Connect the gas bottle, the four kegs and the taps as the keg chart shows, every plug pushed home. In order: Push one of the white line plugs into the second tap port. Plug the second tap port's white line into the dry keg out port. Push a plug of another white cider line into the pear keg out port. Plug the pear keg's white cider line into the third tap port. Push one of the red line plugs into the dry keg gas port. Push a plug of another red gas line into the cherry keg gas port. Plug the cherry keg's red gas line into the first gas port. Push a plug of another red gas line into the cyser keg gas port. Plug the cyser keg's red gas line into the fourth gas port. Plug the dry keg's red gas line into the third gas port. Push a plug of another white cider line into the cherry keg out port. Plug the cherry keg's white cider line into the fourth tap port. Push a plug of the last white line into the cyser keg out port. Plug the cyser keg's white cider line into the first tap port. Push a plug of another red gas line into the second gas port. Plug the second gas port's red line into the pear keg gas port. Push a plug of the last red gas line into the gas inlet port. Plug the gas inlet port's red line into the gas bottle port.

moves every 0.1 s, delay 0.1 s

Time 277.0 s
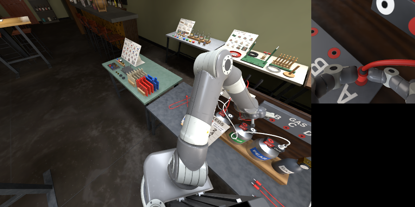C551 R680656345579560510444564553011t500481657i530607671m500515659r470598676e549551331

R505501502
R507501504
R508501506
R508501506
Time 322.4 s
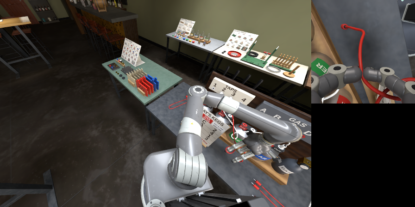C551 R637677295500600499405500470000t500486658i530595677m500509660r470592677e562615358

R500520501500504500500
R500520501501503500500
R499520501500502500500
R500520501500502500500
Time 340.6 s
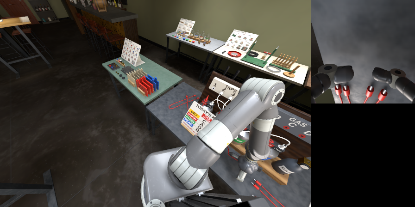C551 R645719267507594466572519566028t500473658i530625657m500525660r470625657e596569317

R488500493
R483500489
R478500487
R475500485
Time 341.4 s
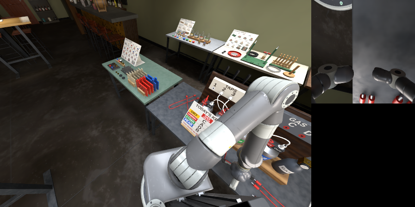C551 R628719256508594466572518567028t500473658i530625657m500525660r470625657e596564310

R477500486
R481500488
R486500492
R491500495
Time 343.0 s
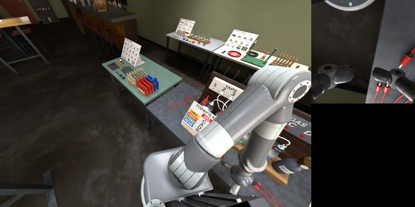C551 R619705251507594466572519566028t500473658i530625657m500525660r470625657e586551306

R504487510499500499500
R514489520498502496500
R525495530497505492500e481513539
R530504536497508487500e481525550
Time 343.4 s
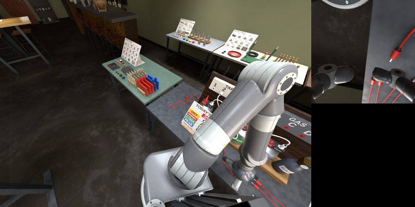C551 R624701258511593464575516564028t500473658i530625657m500525660r470625657e580550311

R528512537497511484500
R518519526498511484500
R510525514499509487500
R505524502500505492500
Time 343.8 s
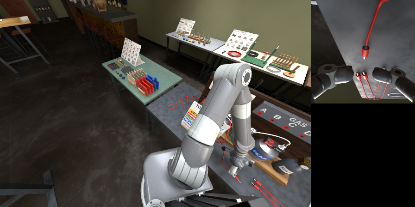C551 R635708271525587457587499550028t500473658i530625657m500525660r470625657e573567335

R503519497
R501510496
hold
hold
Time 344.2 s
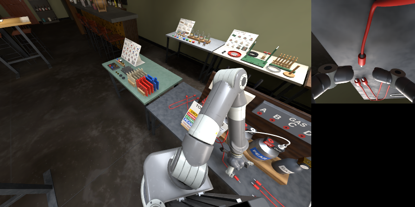C551 R635714270527586457587497549028t500473658i530625657m500525660r470625657e577571336

hold
R502506495503500502500
R505512491506500503500
R507515488507500503500
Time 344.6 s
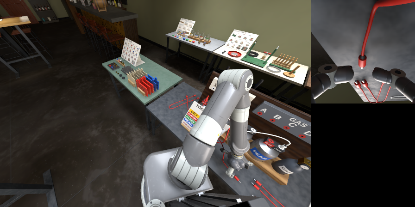C551 R636715268525588460587497549028t500473658i530625657m500525660r470625657e580570332

R507514489506499503500
R506513490505499502500
R505513490504500501500
R504513493502500501500
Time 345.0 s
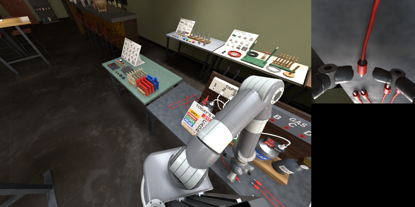C551 R639723264522592467587496549028t500473658i530625657m500525660r470625657e597568315

R502511496
R500509498
R500507500
R500504500
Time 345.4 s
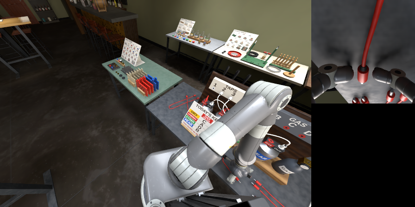C551 R640726262522592468587497549028t500474657i530626656m500525660r470625657e600571313

hold
R501503501t500504501m500495500
R501504501
Rm500495500
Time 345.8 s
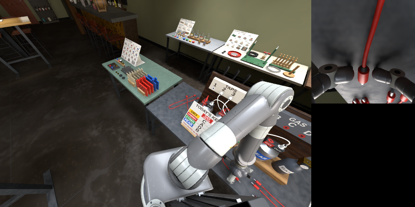C551 R640727262522592468587496549025t500475657i530626656m500523660r470625657e601571312

Rt500503501m500495500
Rm500495500
Rt500502501m500495500
Rt500503501m500495500
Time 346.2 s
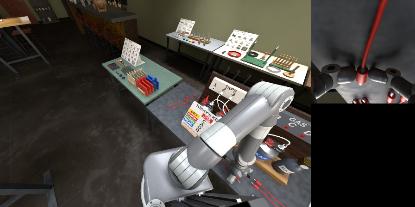C551 R640727262522592468587496549015t500478657i530626656m500517660r470625657e601571312

Rt500501500i500498502m500496498r500499501
Rt500506497i500493506m500488493r500495505
Rt500511495m500481488r500493506
Rt500512494i500493506m500479487r500492506
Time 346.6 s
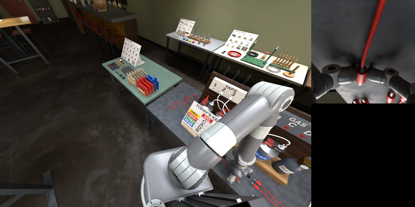C551 R640727263523592469587495549012t500479656i530625657m500514659r470621660e601571311

Rt500513494i500493506m500479488r500490507
Rt500514494i500493506r500494505
R500504500r500497502
Ri500493506
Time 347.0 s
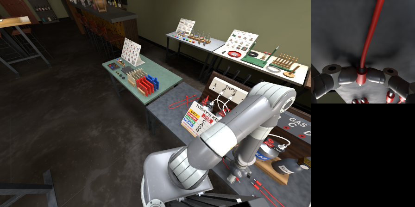C551 R640727263523592469587495549011t500480656i530624657m500514659r470609670e601571311

hold
Rr500497502
hold
R500502500
R500498500
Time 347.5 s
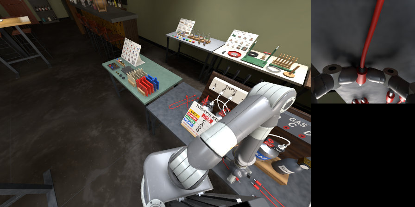C551 R640727263523592469587495549011t500480656i530624658m500514659r470606671e601570311

R499492499
R499486499i500492506
R500482500t500512494i500492506m500480489
R500478500t500508496i500492506m500486493r500499501
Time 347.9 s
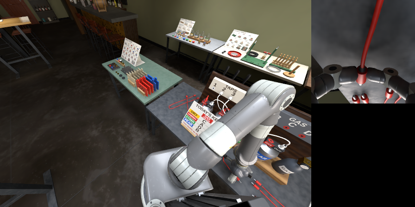C551 R640723262523592468587496549010t500480657i530618663m500514659r470606672e598568312

R500477499t500505498i500492505m500490496r500498501
R500480500i500492505r500500499
R499487500i500492505m500490495r500502499
Rt500506497i500492505
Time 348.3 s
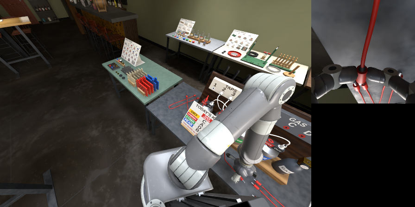C551 R640713262522592468587496549012t500480657i530607670m500514660r470601675e591560313

R500499500i500492505
Ri500495503
hold
R500494500
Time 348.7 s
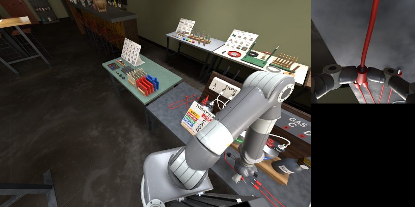C551 R640712262522592468587497549012t500480657i530599675m500514660r470605672e591560313

R501482501500500499500
R503469504502502496500
R506458509504505492500
R511452513506508488500i500500499m500489494r500502498
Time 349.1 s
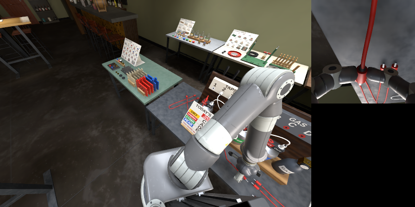C551 R640705263524592469587493548012t500480657i530599675m500514660r470605672e585554312

R515452518508511486500t500508495m500486492
R517455521510513485500t500510495m500484491r500503498
R519459524512515485500t500511494i500497501m500482489
R520463524513516485500t500512493m500480488
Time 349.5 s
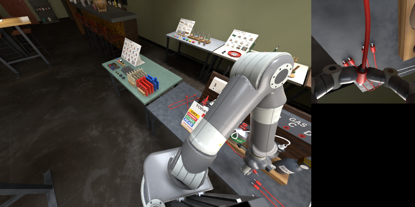C551 R648681272540588476590467529011t500480657i530598675m500514660r470603673e564540309

R520466523514516485500t500513492m500478486
R518469521515516485500
R516473519515516486500t500515492m500477486
R514476517516516486500
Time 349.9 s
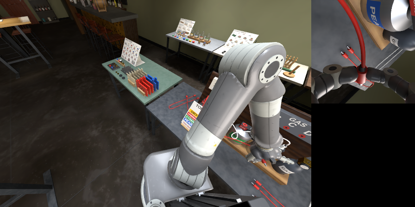C551 R655668281553583482585447501010t500480657i530595676m500514660r470606672e556536307

R513478515516516487500
R510480512516516488500
R508482512516516488500e495491481
R506484511516517488500e497492481
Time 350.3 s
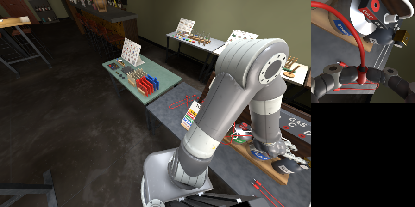C551 R661658288564575487569435467010t500480657i530595676m500514660r470606672e551533303

R505485510516517488500e497494486
R503486511516517488500e497496492
R502487512516517488500e496498498
R501487514516517488500
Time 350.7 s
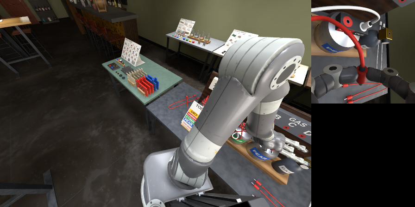C551 R664651293575565485540438432010t500480657i530595676m500514660r470606672e549530297

R500488515515517488500
R498489518515517487500
R497490521514517487500
R496490526514517487500
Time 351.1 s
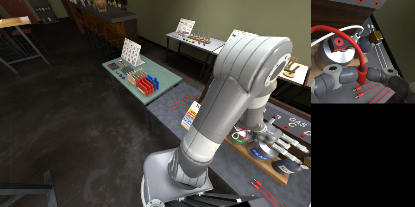C551 R664645300581554478508452412010t500480657i530595676m500514660r470606672e546532303

R495491532514517486500
R494492538514517486500
R492494544514517487500
R493498549514517487500
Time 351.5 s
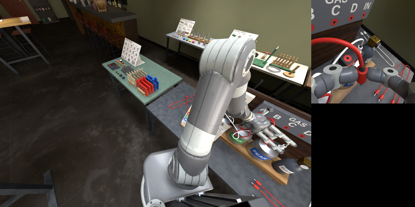C551 R662641314584543467476474406010t500481657i530595676m500514660r470606672e541538317

R495506552514517487500
R500518546512515489500
R505530532508511493500e508541541
R509532516505507496500e512534529
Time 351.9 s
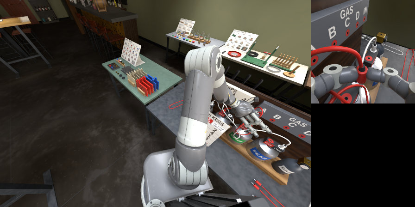C551 R660644333582536456454497411010t500481657i530595676m500514660r470606672e539551333

R510526504e510523518
R506516499
R502506499
Rt500513493i500499501m500478487r500502499
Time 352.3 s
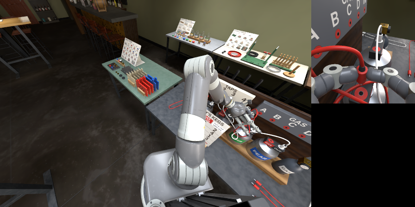C551 R663655336580535452448502415010t500481657i530595676m500514660r470606672e543562342

Rt500510496i500497501m500483491r500501499
Rt500507497m500488494
R500500500
Ri500501500r500497501
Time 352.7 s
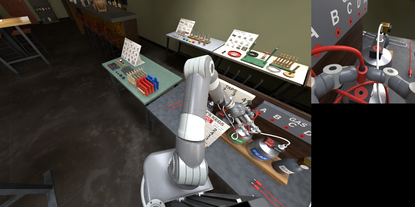C551 R664655336581535452448502414011t500480658i530592677m500514660r470606671e543562342

Rr500496502
Rr500495502
Ri500501500r500495503
hold
Rr500495502
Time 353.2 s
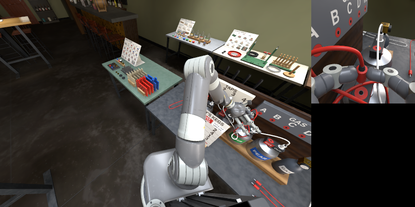C551 R664655336581535452448502414011t500480658i530594677m500514660r470600675e543562342

Rr500498501
hold
Rr500498501
Rr500498500
hold
Rr500499500
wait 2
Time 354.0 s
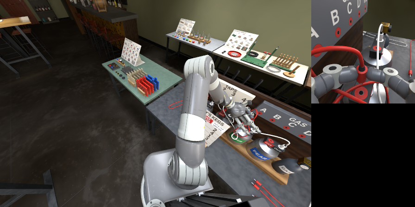C551 R664655336581535452448502414011t500480658i530595677m500514660r470595676e543562342

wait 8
R499507500500500501500
R499513500500500503500
R500516501500500503500
R500516501500499502500t500508496m500486493
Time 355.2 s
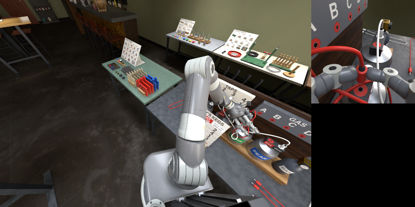C551 R664660337579538452448501414011t500480658i530595677m500514660r470595676e545563343

R499512501500499501500
R499507500t500510495m500484491
R499506500t500511495m500482490
R499506501t500513493m500480488
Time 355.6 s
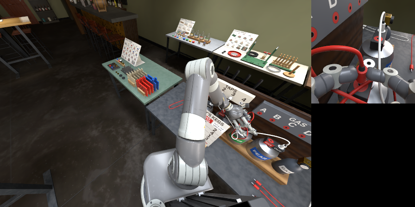C551 R664664337579539453449501414011t500480658i530595677m500514660r470595676e545565344

R499506501t500514492m500478486
R500505500t500515492m500476485
R500505500
R500506500
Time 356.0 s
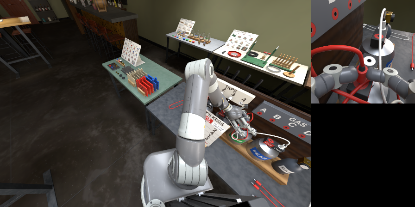C551 R664666337579539453449501414010t500480658i530595677m500514660r470595676e546567345

hold
hold
hold
R500500500500500500500
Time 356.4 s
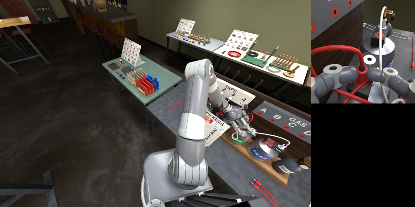C551 R664667337579539453449501414010t500481658i530595677m500514660r470595676e546567346

hold
hold
hold
R500500500500500500500
hold
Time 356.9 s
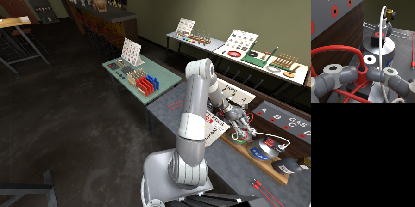C551 R663667337579540453449501414010t500481658i530595677m500514660r470595676e546566345

hold
hold
hold
R500500500499500499500t500513493i500504498m500479487r500504498
R500501500498500499500t500506496i500515492m500491493r500515492
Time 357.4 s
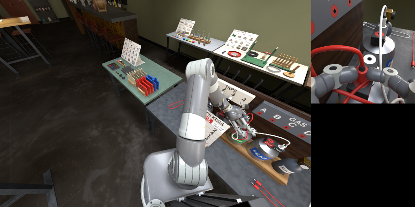C551 R663667337579540454449501414010t500481658i530595677m500514660r470595676e546566345

R500501500498500499500t500499499i500522487m500503498r500523486
Rt500496500m500507500r500521487
Ri500515489m500507500r500515489
Rt500497501i500511491m500506501r500510492
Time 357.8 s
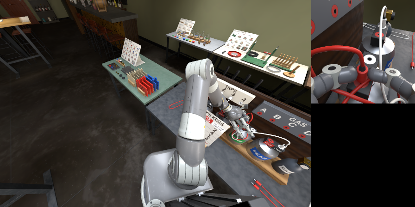C551 R663667337579540453449501414018t500478657i530617664m500519660r470619662e546567345

Rm500502500
Rt500498500
R500501500500499503500t500499500m500499500
R501500499502498509500
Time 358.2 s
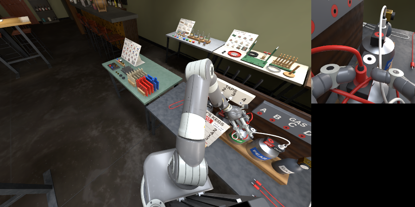C551 R663667337579540453449500414022t500476658i530624658m500522660r470624657e546567345

R501499499503497514500
R501499498503497516500
R501499499503497516500t500500501
R502499499503497515500
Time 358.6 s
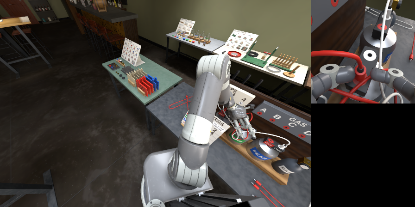C551 R663667336570558459453494412022t500476658i530624657m500521660r470625657e553557336

R502499499503498511500
R501499500502499505500t500501500
hold
Rm500499500
